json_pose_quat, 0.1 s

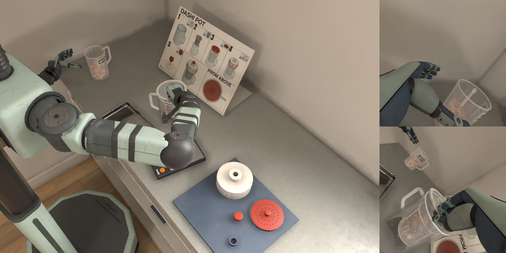R 492 -191 174, 24 32 -92, 39 83 39, 0, tips 14 35 104, 18 45 106, 3 43 104, -11 44 102. L 426 312 134, 93 -31 -19, -32 -95 0, 81, tips 12 20 98, 18 -98 99, 3 -98 100, -11 -99 97. Base. Camera -142 -815 1130, 47 40 -78, 65 -76 0
{"right": {"position": [0.492, -0.191, 0.174], "rotation": [0.084, 0.220, 0.954, 0.186], "gripper": 0.000, "thumb": [0.014, 0.035, 0.104], "index": [0.018, 0.045, 0.106], "middle": [0.003, 0.043, 0.104], "ring": [-0.011, 0.044, 0.102]}, "left": {"position": [0.426, 0.312, 0.134], "rotation": [0.103, 0.762, -0.122, 0.628], "gripper": 0.081, "thumb": [0.012, 0.020, 0.098], "index": [0.018, -0.098, 0.099], "middle": [0.003, -0.098, 0.100], "ring": [-0.011, -0.099, 0.097]}, "base": [0.000, 0.000, 0.000]}

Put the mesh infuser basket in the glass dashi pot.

{"right": {"rotation": [0.081, 0.220, 0.955, 0.183], "thumb": [0.013, 0.036, 0.103], "index": [0.019, 0.044, 0.105]}, "left": {"position": [0.407, 0.289, 0.137], "rotation": [0.129, 0.756, -0.150, 0.624], "thumb": [0.012, 0.012, 0.102], "index": [0.018, -0.089, 0.104], "middle": [0.003, -0.091, 0.104], "ring": [-0.011, -0.091, 0.102]}}
